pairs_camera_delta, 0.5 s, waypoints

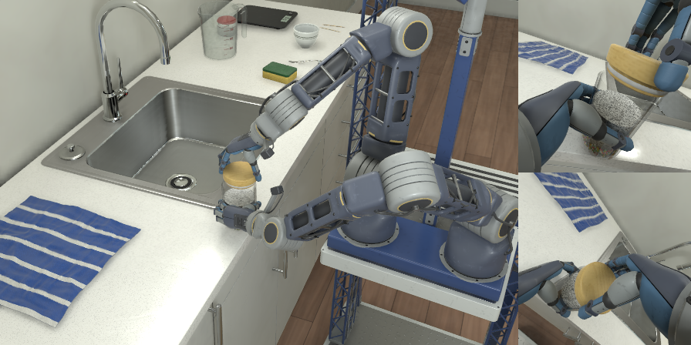R -45 1 1498, -1 81 58, -93 -22 29, 78, tips 12 -7 104, 18 85 105, 3 84 105, -10 80 102. L -55 80 1551, -1 -23 97, 100 0 1, 78, tips 14 12 102, 18 -79 107, 4 -78 106, -10 -77 103. Camera 1019, 0 -82 -58

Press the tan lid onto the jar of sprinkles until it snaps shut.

R: position x=-4 y=+9 z=+3 rotation rx=+0.1 ry=+0.5 rz=-0.7 grip=-15 thumb thumb_x=+0 thumb_y=+48 thumb_z=-2 index index_x=-2 index_y=-25 index_z=+2 middle middle_x=+1 middle_y=-19 middle_z=-1 ring ring_x=+1 ring_y=-8 ring_z=+0 | L: position x=+0 y=+0 z=+0 rotation rx=+0.0 ry=+0.0 rz=+0.0 grip=-15 thumb thumb_x=-2 thumb_y=-24 thumb_z=+3 index index_x=-1 index_y=+20 index_z=+1 middle middle_x=+0 middle_y=+16 middle_z=-2 ring ring_x=+0 ring_y=+7 ring_z=+1
